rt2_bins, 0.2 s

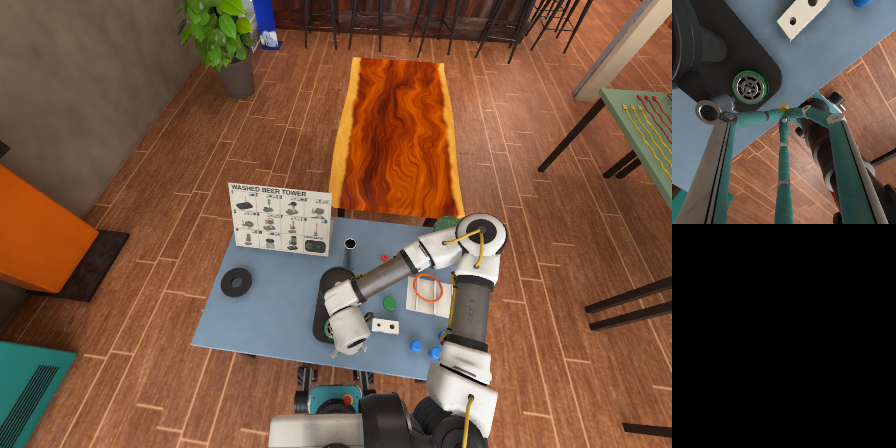R 246 -38 148, 1 0 -100, -98 -18 -1, 3, tips 0 -8 199, 7 4 199, -6 4 199. Base. Camera 112 -6 1112, 53 -1 -85, -2 -100 0

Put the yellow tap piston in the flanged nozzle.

0 140 134 154 128 128 128 249 128 128 128 128 128 128 128 128 128 128 128 128
